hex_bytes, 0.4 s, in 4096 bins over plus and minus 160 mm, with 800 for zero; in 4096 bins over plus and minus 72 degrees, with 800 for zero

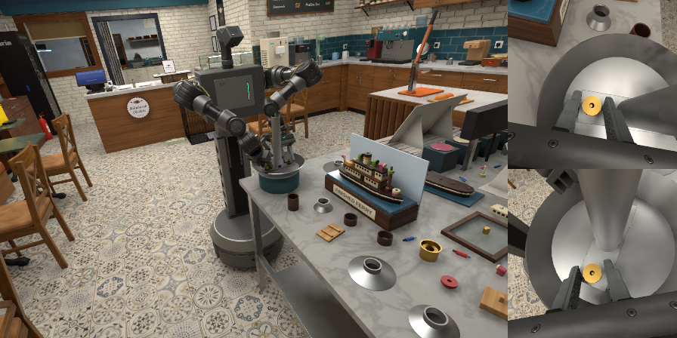R 11 558 1151, 33 79 52, 85 0 -53, 33. L 121 558 1199, 22 79 -58, -93 -1 -37, 32. Base. Camera 680, -4 44 89, 100 9 0

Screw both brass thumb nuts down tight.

8087F88036DA803980DEC7F380280A7507F38E8DEC800800800
